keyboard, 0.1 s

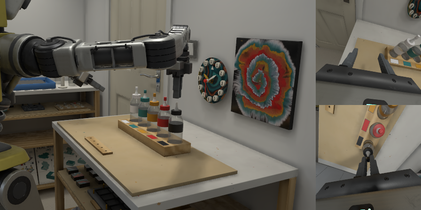R 75 227 1235, -1 100 0, 39 0 92, 10. L -258 275 1606, 71 57 40, 50 -1 -87, 61. Base. Camera 448, 1 21 98, 100 -3 0

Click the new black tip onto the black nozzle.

R> d1 x10
